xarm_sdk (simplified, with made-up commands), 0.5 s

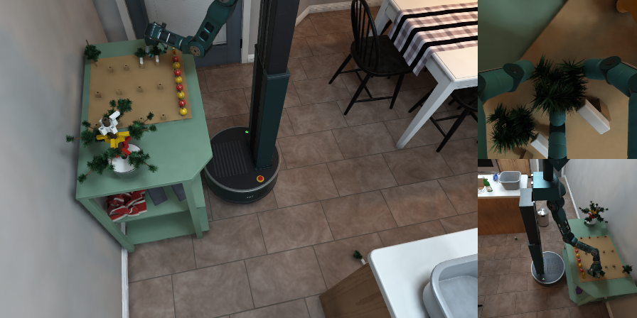R 418 -380 875, 0 -23 -97, -20 95 -23, 52, tips 0 -34 152, 31 18 152, -29 17 152. Base. Camera 302 1114 2048, -13 -52 -85, -98 21 2
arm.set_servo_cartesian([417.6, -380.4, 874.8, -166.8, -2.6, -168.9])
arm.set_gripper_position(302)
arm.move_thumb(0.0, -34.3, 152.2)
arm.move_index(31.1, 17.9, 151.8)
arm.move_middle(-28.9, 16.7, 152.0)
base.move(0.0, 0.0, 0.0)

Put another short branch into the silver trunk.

arm.set_servo_cartesian([417.5, -379.3, 889.1, -164.5, -3.0, -169.1])
arm.set_gripper_position(216)
arm.move_thumb(0.0, -20.0, 148.1)
arm.move_index(14.2, 8.6, 146.1)
arm.move_middle(-13.9, 8.3, 146.6)
base.move(-0.1, 0.0, 0.0)
